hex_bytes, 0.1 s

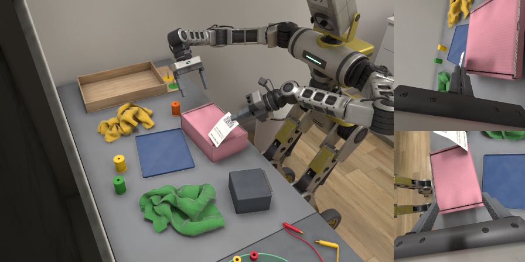R -23 722 1108, 30 81 -50, -86 0 -51, 90. L 117 721 925, -85 53 6, 53 82 23, 0. Base. Camera 897, -1 64 77, 100 2 0

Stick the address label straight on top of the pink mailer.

8008008008008008002E49048048748107B77D7FF5800800800
